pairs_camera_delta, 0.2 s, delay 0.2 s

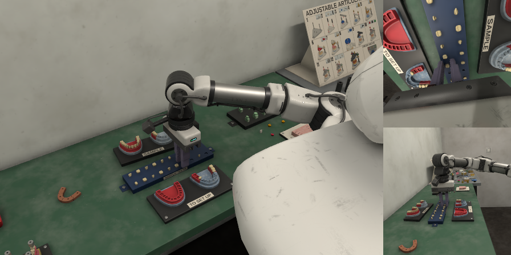R -25 88 991, 1 81 59, -55 -49 68, 16. Base. Camera 689, -1 -80 -60

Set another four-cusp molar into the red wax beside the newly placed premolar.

position x=+0 y=+0 z=+0 rotation rx=+0.0 ry=+0.0 rz=+0.0 grip=-15
